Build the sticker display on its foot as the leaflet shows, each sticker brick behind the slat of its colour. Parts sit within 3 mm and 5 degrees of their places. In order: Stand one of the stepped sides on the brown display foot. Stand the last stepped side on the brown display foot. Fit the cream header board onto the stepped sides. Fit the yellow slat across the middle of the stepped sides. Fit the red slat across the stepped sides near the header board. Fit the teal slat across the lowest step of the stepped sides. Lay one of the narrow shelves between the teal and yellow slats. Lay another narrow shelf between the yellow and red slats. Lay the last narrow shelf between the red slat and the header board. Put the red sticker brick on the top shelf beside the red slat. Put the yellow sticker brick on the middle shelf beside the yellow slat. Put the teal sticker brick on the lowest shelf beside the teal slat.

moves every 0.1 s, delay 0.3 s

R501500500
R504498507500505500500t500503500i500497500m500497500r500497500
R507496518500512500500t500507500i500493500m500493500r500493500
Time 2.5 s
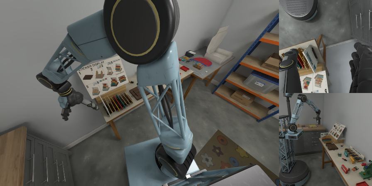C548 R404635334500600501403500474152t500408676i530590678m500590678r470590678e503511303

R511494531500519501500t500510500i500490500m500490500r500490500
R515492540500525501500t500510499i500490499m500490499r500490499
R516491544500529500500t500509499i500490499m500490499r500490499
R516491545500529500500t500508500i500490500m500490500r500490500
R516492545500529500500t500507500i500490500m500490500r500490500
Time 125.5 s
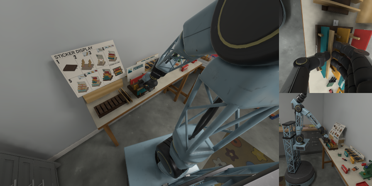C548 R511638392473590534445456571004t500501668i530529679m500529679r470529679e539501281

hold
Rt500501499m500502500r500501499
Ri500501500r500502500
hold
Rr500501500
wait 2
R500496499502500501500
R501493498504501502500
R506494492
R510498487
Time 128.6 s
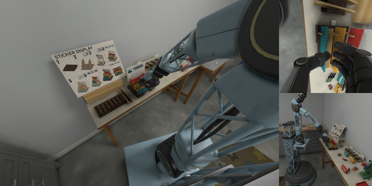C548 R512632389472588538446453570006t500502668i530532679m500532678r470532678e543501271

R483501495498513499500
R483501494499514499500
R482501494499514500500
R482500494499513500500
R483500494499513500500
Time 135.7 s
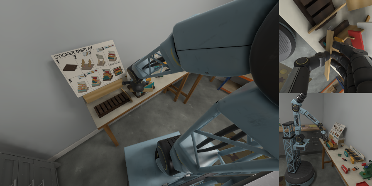C548 R499630377497592540495460591000t500502669i530525679m500526679r470526679e539501263

R506493524501483499500
R505494525501483499500
R502494525502483500500
R499494527502483501500
R498495529501483501500
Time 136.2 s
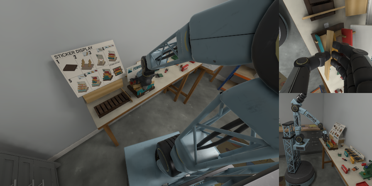C548 R504626388485591539467458584000t500502669i530525679m500526679r470526679e541501268

R498500523501486500500
R499505513501492500500
R500505505501496500500
hold
R500500500
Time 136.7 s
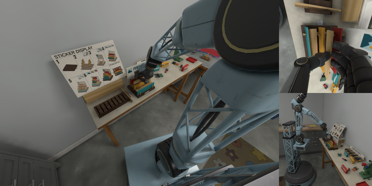C548 R503625400474590535446456572000t500502669i530525679m500526679r470526679e538501280

hold
hold
R500501500499501500500
R499501500497501499500
R499504500497500498500
R500507500
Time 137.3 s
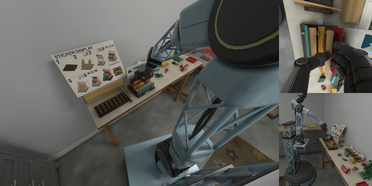C548 R503626401474590535445456571000t500502669i530525679m500526679r470526679e538501281

R500509500
R501509499
R501507499
R501504499
R500502500
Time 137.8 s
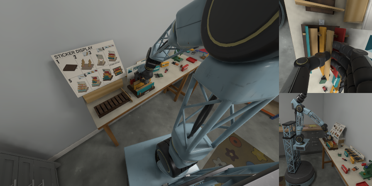C548 R503629401475591533445459573000t500502669i530525679m500526679r470526679e536502284

R500501500
hold
hold
Rt500498501i500503500m500503500r500503500
Rt500495501
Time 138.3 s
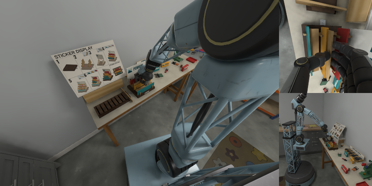C548 R503631401475591533445459573000t500502669i530525679m500526679r470526679e536502285

hold
Rt500496502i500503500m500503500r500503500
Rt500499501
Rt500501501i500503500m500503500r500503500
Rt500502501
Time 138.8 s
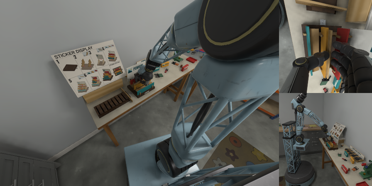C548 R503631401475591533445459573007t500499669i530529679m500529679r470529679e536502285

Rt500503500
hold
hold
Rt500499499i500501499
Rm500501499r500501499
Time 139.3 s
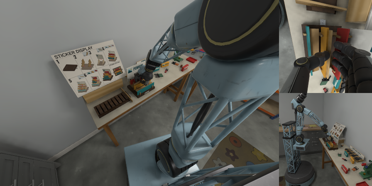C548 R503631401475591533445459573007t500501670i530531679m500532679r470532679e536502285

R501498500502500501500
R501494499505500504500
R504493495505500504500
R508496489
R510499487501500501500
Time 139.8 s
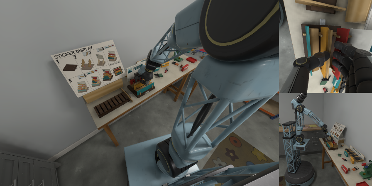C548 R503629401473589536446455571008t500501669i530532678m500532678r470532679e537502283

R511503486
R508505490
R503509496
R499508502
R496505506
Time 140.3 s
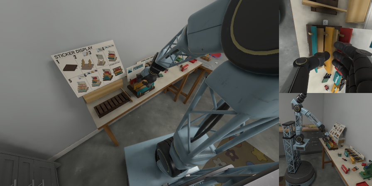C548 R508630395471588538447452570009t500501669i530532678m500532678r470533678e540501276

R494501507
R493499508
R495496507
R497493505
R498488502
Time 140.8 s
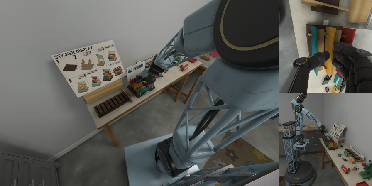C548 R506632397471588538447452570009t500501669i530532678m500532678r470533678e538501280

R500483500
R501485498
hold
R500499500
hold
